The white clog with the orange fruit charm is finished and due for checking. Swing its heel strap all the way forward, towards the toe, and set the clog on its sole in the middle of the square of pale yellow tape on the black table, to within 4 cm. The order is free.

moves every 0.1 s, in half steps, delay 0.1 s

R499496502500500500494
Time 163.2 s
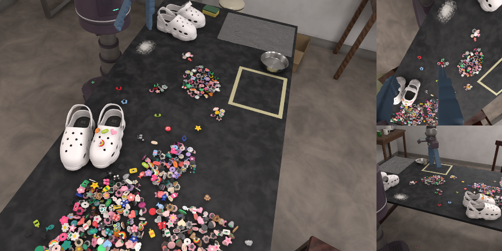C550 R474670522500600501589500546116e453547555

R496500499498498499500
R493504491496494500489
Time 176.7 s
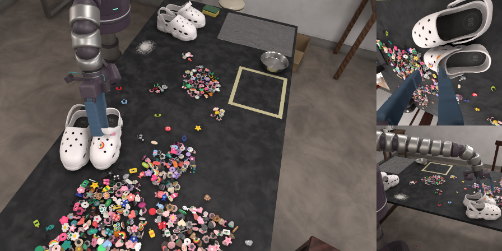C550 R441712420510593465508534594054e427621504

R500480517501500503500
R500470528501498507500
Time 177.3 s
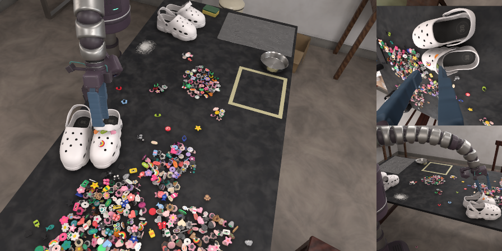C550 R440706428504594467501533594054e431604507

R500498554512484535492e558496517
R498508553511482537500e565508515
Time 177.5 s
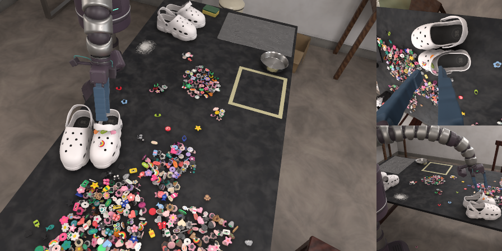C550 R441705434496595469493530595051e436601509

R499520551512484535495
R500526549512484535500
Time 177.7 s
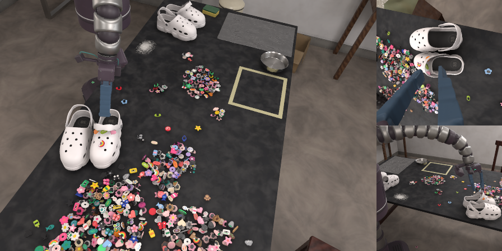C550 R440706439486595472482525595046e442600511

R499528547511484537495
R500530548509484536500
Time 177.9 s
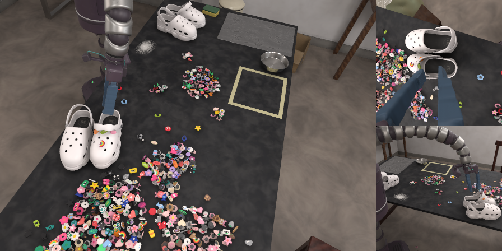C550 R440710445476594475474519595042e448603513

R502532548510484534500
R499530547510484534500
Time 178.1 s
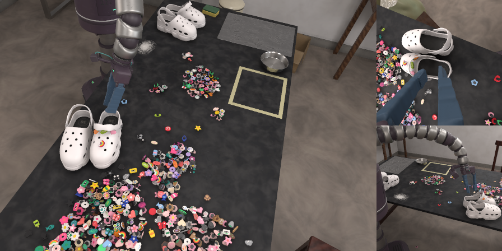C550 R440713449466591476466512593037e454607515

R499526540509484532500
R501518530506488524500
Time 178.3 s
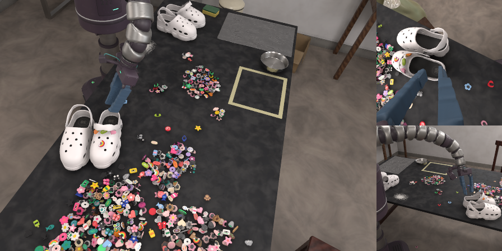C550 R440717454456587477459503591037e460612517

R501510520505494515497
R500504511
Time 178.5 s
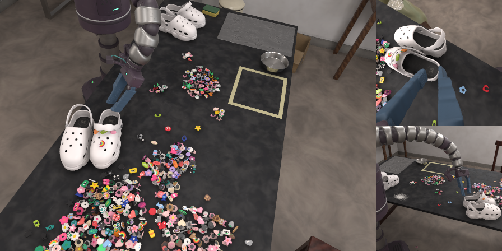C550 R440719458450583477455497589037e465616519

R498500506501500503500
R497498503
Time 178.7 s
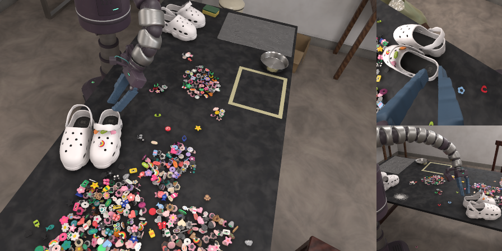C550 R441720459448582477454495589034e466618520

hold
hold
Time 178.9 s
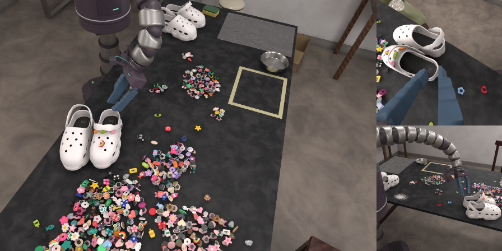C550 R440720459447582477454495589034e466618520

hold
R489502500500498500500
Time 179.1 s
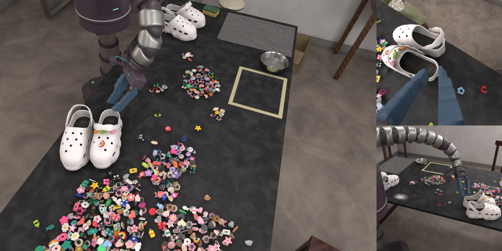C550 R440720459447582478454495589034e466618520

R482508497500496500500
R473516491500496500500
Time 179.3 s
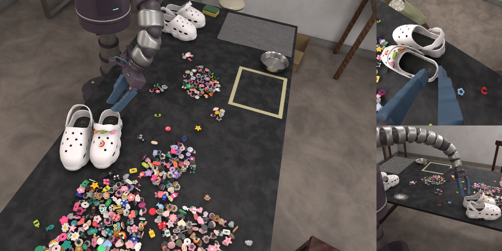C550 R439721459447582477453494588034e466618520

R471524486498496499500
R475530488
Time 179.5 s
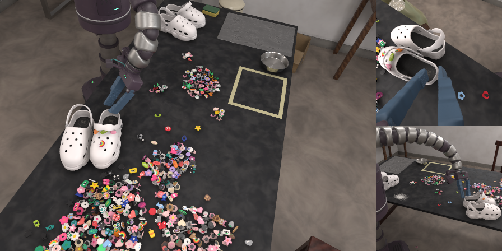C550 R436723457447582477452494588034e464619519

R481530493
R486528497
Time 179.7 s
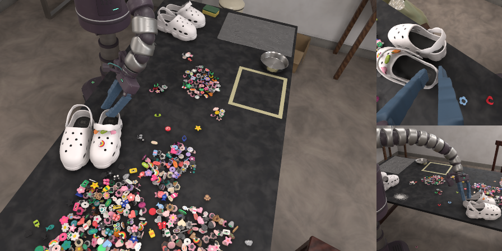C550 R433727456448582476452494587034e462623518

R488524497
R492516499
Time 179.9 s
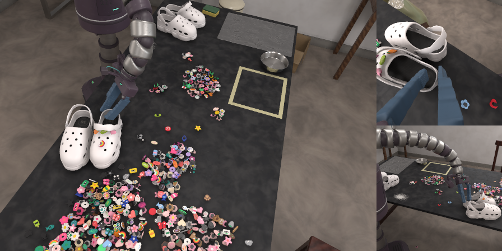C550 R432730455448582476452494587034e461626517

R496508499498498499482
R501500498
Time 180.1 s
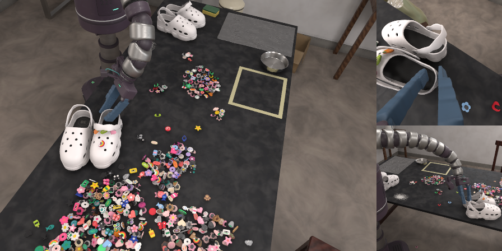C550 R431732455448582476451495587034e460628517

R503496497500500500467
R504496495
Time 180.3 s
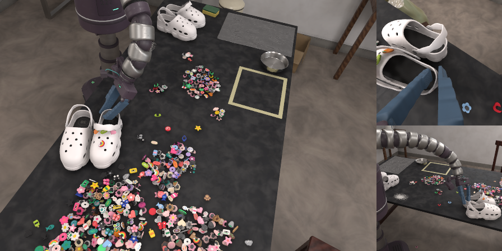C550 R431732455448582475451495587013e460629517

R502496494
hold
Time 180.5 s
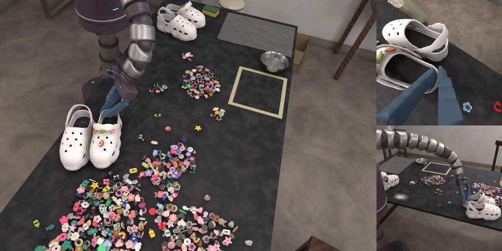C550 R432732454448582476451494587008e460630517

hold
R499492502
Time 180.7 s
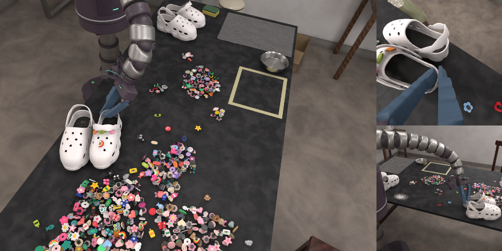C550 R432732454448582476451494587008e460630517

R499486502
R501474503
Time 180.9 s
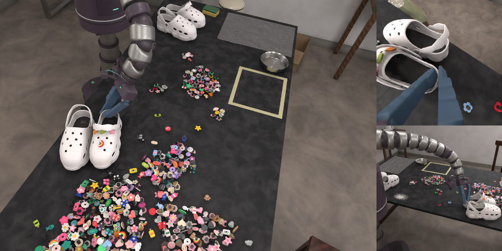C550 R432732454448582476451494587008e460630517

R505462504
R513452505
